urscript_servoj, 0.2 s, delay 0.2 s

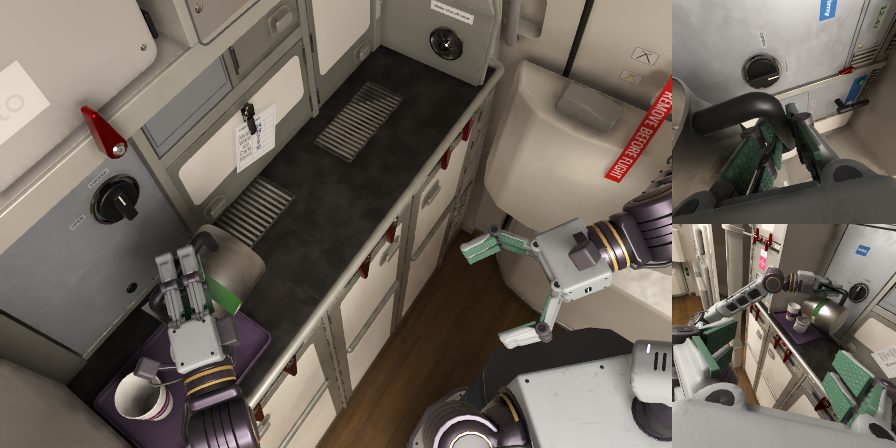R joints 101 8 -47 119 -87 60 30, 189 224 264, -9 92 -37, 100 10 0, 112. L joints 115 140 -64 131 100 -35 -86, 309 618 267, 97 18 15, -15 -2 99, 17. Torso joints 337. Camera -32 418 906, 49 -3 -87, -16 -98 -6
servoj([1.7697, 0.1338, -0.8207, 2.0753, -1.5195, 1.0448, 0.5268]) # right
rq_move(0) # right
servoj([2.0042, 2.4403, -1.1113, 2.2861, 1.7459, -0.6162, -1.5080]) # left
rq_move(216) # left
set_torso([0.337])

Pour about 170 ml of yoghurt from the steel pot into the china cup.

servoj([1.7695, 0.1343, -0.8203, 2.0764, -1.5196, 1.0448, 0.5274]) # right
servoj([2.0103, 2.4439, -1.1171, 2.2862, 1.7452, -0.6022, -1.4997]) # left
rq_move(255) # left
